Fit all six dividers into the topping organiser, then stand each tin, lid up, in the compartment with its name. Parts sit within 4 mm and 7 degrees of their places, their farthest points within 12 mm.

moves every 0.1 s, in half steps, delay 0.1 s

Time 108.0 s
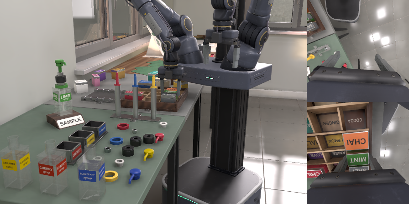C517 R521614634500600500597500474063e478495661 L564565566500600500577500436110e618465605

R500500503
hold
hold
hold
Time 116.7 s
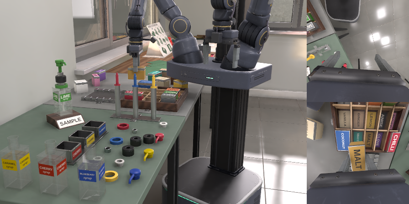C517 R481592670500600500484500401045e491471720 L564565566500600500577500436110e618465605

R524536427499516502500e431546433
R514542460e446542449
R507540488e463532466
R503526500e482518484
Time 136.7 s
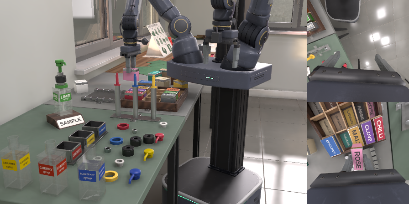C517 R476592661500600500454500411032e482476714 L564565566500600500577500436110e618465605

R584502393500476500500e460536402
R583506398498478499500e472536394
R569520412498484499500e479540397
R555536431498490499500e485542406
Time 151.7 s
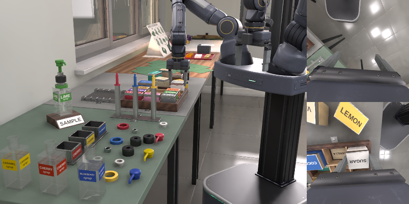C517 R532612676500600500597500474063e535500734 L589565555500600500558500418110e652465577

R503510500
R502504501500500500500
hold
hold
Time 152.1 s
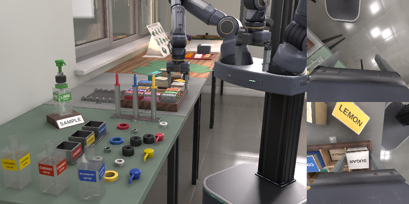C517 R532615676500600500597500475075e533502733 L589565555500600500558500418110e652465577

hold
R503474500
R502450504500502500523
R493434528500512500500
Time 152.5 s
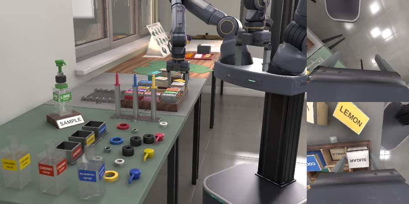C517 R532611676500600500597500475075e534501733 L589565555500600500558500418110e652465577

R481438556500528500500
R467456591500550500500e586444537
R458478612500570500500e578460536
R455492622500584500500e563474530
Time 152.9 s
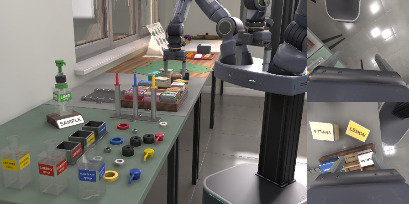C517 R527601689500600500587500451093e549487738 L590565555500600500558500418110e652465577

R457498619500588500500e548482520
R460500616500590500500e535490517
R460498611502590501500e524496514
R459498613502594501500e518502516
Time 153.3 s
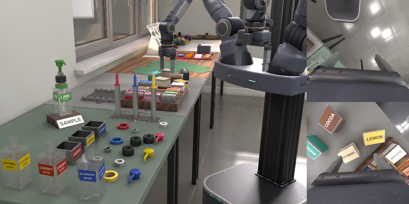C517 R518601714500600499541499409098e560483743 L589565555500600500558500418110e652465577

R461498614502592501500e511510519
R458500617500586500500
R458500617500578500500
R463504608500564500500
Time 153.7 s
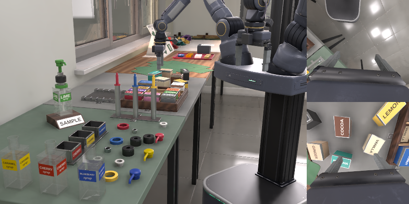C517 R509601738500600500478500402098e563485747 L589565555500600500558500418110e652465577

R469508588502546501500
R479518562502526501500
R487522536502510501500
R495516516
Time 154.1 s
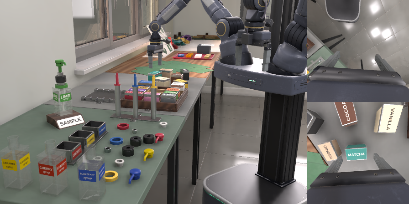C517 R503604754500600500451500413098e561491751 L589565555500600500558500418110e652465577

R499506504
R503500500500500500500
hold
hold
hold
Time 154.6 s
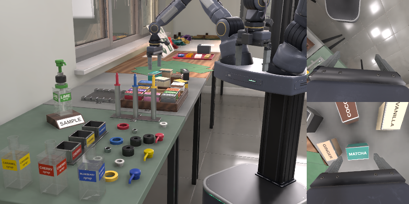C517 R502605755500600500450500413098e560493753 L589565555500600500558500418110e652465577

hold
R503524500e494520513
R503550500
R503556500
R502544501
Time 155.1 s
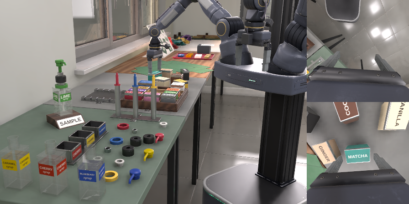C517 R502612755501600500451500413098e558497755 L589565555500600500558500418110e652464577

R502524501
hold
hold
R503496500500500500480
R503498500
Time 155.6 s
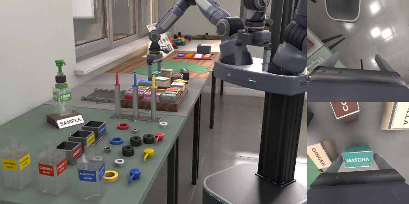C517 R502617755500600500451500413098e556501756 L589565555500600500558500418110e652464577

hold
hold
hold
hold
hold
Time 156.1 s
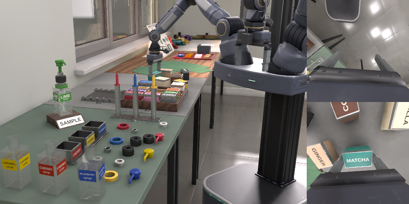C517 R502617755501600500451500413083e556501756 L589565555500600500558500418110e652464577

hold
R503476500
R503448500
R501418498
R500404490500502500500e533444475
R495404458500516500500e524442463
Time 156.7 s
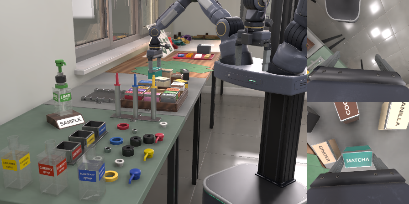C517 R502608755500600500451500413083e559495754 L589565555500600500558500418110e652464577

R491422421500532500500
R483450390500544500500
R481478376500554500500
R480492367499562502500
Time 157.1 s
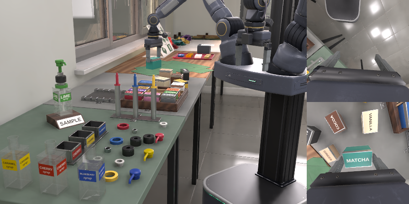C517 R500592741500600500434500424083e561484744 L589565555500600500558500418110e652465577

R480496367499568502500e459496458
R482496368499570502500e455504460
R482498371498570499500
R482496371498568499500
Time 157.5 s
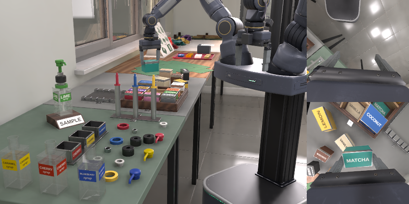C517 R495592714500600500408500462083e552483735 L589565555500600500558500418110e652465577

R480498367499566502500
R479500371499558502500
R483508380499548502500
R485522399500536500500e450532448
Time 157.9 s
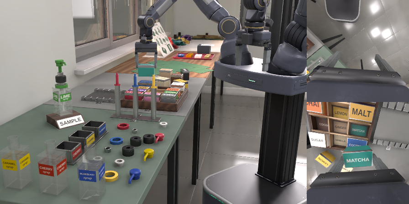C517 R491592687500600500400500506083e542485723 L589565555500600500558500418110e652465577

R491536427500522500500
R496542463499512502500
R498540486
R503524500
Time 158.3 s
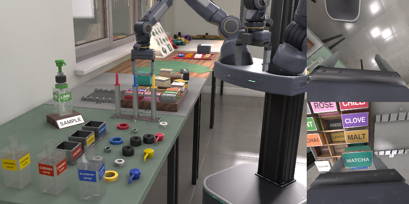C517 R488599671500600500403500525083e533491714 L589565555500600500558500418110e652465578

R502510501
hold
R502498501
hold
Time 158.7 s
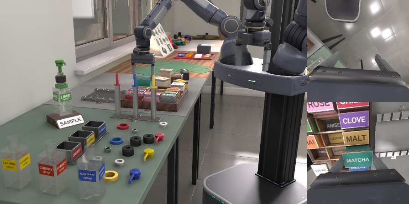C517 R488603671500600500403500525083e531493713 L589565555500600500558500418110e652465578

hold
R503504500
R504514501
R504524501
R502530501
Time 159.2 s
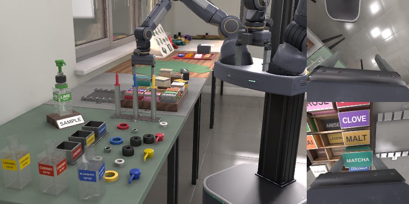C517 R489605671500600500403500525083e530494713 L589565555500600500558500418110e652465578

R500532500
R503530500
R503522500
R502518501500500500512e489518504
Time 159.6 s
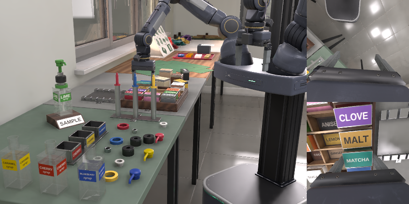C517 R489612671500600500403500525083e528498712 L589565555500600500558500418110e652465578

R502510501e492514504
hold
hold
hold
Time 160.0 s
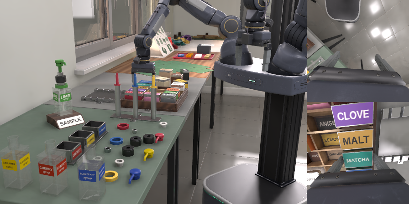C517 R489614671500600500403500525095e526500712 L589565555500600500558500418110e652465578

hold
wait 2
R502476501
R505452504
R515438522
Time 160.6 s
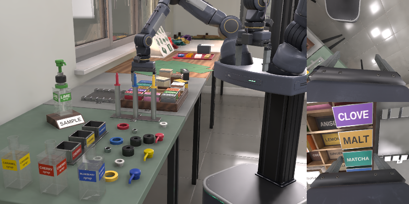C517 R489611671500600500403500525095e527499712 L589565555500600500558500418110e652465578

R531440545500500500482
R550456575
R564476596500502500500e562454554
R571492610501504498500e563460555
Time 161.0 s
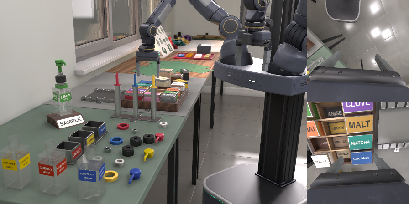C517 R496601682500600500403500525086e536488718 L589565555500600500558500418110e652465578

R573498611501504498500
R573498611500504500500
R573498608500504500500
R571498610
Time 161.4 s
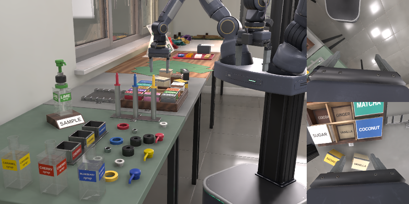C517 R511601705500600500404500528077e550480728 L589565555500600500558500418110e652465577

R571500607501504498500
R569500606e555482523
R571500604500504500500
R561504591
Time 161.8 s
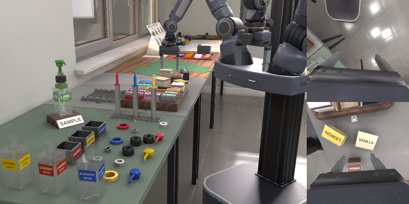C517 R525601727500600500405500530077e563475732 L589565555500600500558500418110e652465577

R549510577
R533518552
R522522530
R512516514
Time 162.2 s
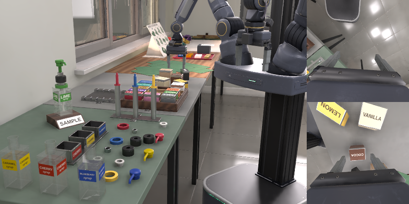C517 R534604741500600499405500531077e568474736 L589565555500600500558500418110e652465577

R505508504
R502500501
hold
hold
R503526500
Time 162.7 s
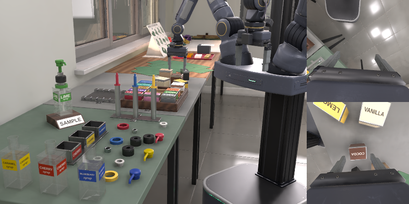C517 R535605742500600500405500531077e567476738 L589565555500600500558500418110e652465577

R503550500
R500556500
R502542501
R503524500e481520511
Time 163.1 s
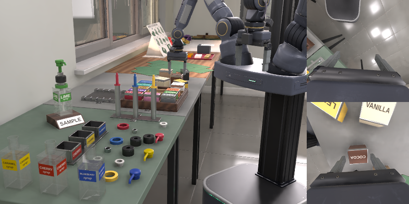C517 R535613742500600499405500531077e562481741 L589565555500600500558500418110e652465577

R503508500e495508506
Re500502503
R502498501500500500480
hold
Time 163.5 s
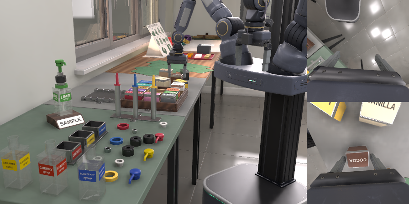C517 R535617742500600500405500531077e559484743 L589565555500600500558500418110e652465577

hold
R503500500
hold
hold
hold
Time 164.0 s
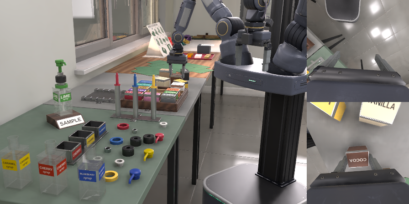C517 R535617742500600500405500531063e559484743 L589565555500600500558500418110e652465577

hold
R503474500
R501446498
R501416498
R500402490500492500500
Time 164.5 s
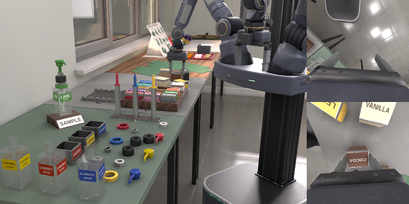C517 R535610742500600500405500531063e563480741 L589565555500600500558500418110e652465577

R498410460500460500500
R496428428500428500500
R495456412500412500500
R495480412500406500500
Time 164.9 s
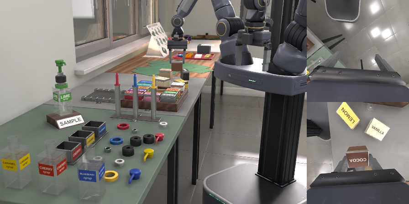C517 R534593732500600500400500497063e574468729 L589565555500600500558500418110e652465577

R496496421500406500500
R495498422500404500500e490508510
R496498428500408500500e487512513
R496500431498408499500
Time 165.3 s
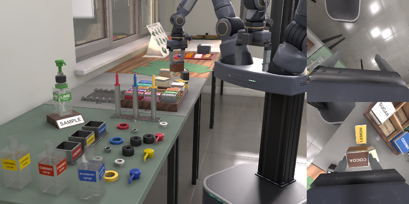C517 R532592715500600501424501435063e574467727 L589565555500600500558500418110e652465577

R496498431498408499500
R495498432500410500500
R496498431499406502500
R498498432499408502500e464528520
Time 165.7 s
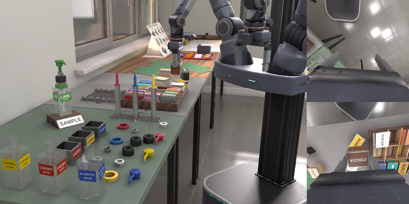C517 R531592701500600501480501402063e569470729 L589565555500600500558500418110e652465577

R497498429500408500500e455532518
R496498431500410500500
R495498425498406499500
R495498422498408499500
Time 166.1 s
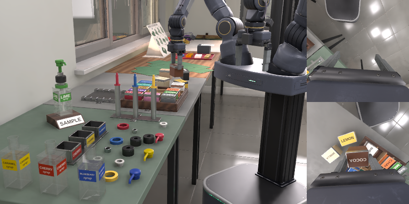C517 R530592686500600501545501411063e560476732 L589565555500600500558500418110e652465577

R494502414500406500500e421554494
R495508407499408502500e411564481
R494522414499426502500e412566466
R497536426500446500500e419564457
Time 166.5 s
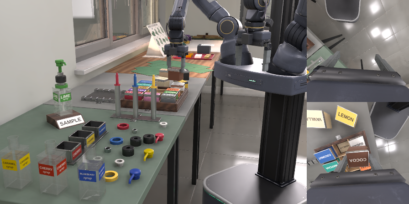C517 R529593668500600500590500457063e545486731 L589565555500600500558500418110e652465577

R499544456500472500500e442552467
R501542483e464538482
R503526500
R503510502
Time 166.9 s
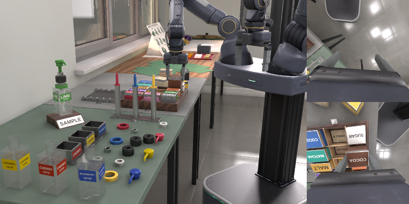C517 R528602660500600500597500475063e532497724 L589565555500600500558500418110e652464577

R502500501500500500500
hold
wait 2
R501504498
R501514498
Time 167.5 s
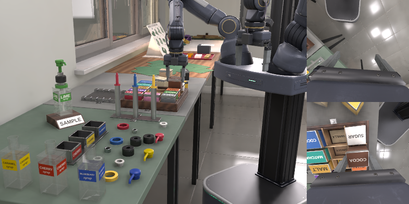C517 R528603660500600500597500475063e531499724 L589565555500600500558500418110e652464577

R501526498
R501530498
R502532501
R503530500
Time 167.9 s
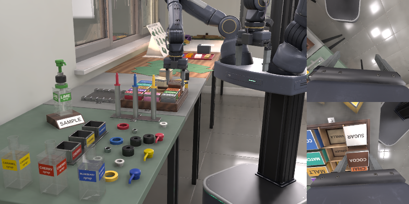C517 R528608660500600500597500474063e528502722 L589565555500600500558500418110e652464577

R502524501
R502518501500498500512
R502510501
hold
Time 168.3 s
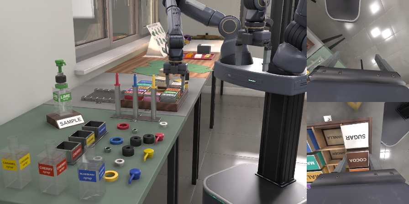C517 R528614660500600500597500475063e526506721 L589565555500600500558500418110e652464577

hold
hold
hold
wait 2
R503476500e509488507
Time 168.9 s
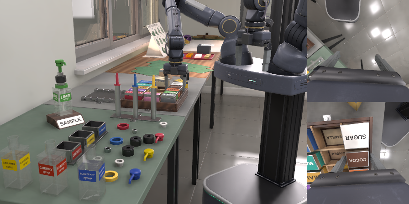C517 R528614660500600500597500475075e525506721 L589565555500600500558500418110e652464577

R502452504e522470515
R507438526502488501500e541452532
R513440554500472500484
R522458586500448500500
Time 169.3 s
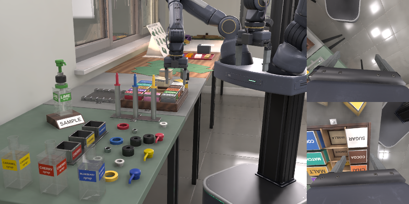C517 R529605663500600501598500481075e530500724 L589565555500600500558500418110e652464577

R524476608500430500500
R528492619500418500500e593458573
R528500616500418500500e592466565
R525506601500434500500e580474548
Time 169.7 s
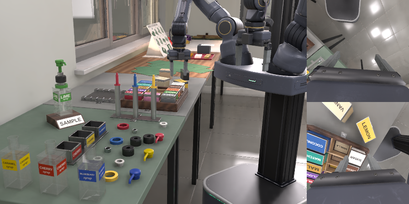C517 R534601685500600500595500530059e548490739 L590565555500600500558500418110e652465577

R522510586502452501500e564482532
R516518561502472501500e534496522
R510522539
R506518518
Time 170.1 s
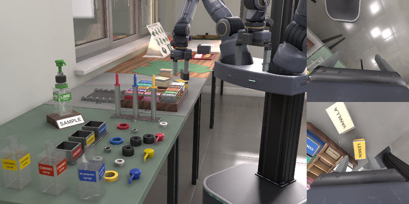C517 R537604701499600500582501557059e561486746 L590565555500600500558500418110e652465577

R503508505
R500500500500500500500
R500498500
hold
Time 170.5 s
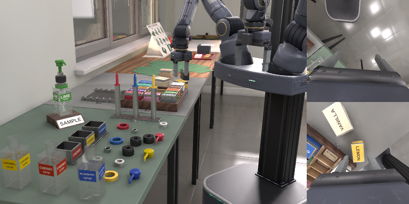C517 R537605702500600500582500557059e560487748 L589565555500600500558500418110e652465577

hold
R503524500
R502550501
R502556501
R502544501500500500500e470554519
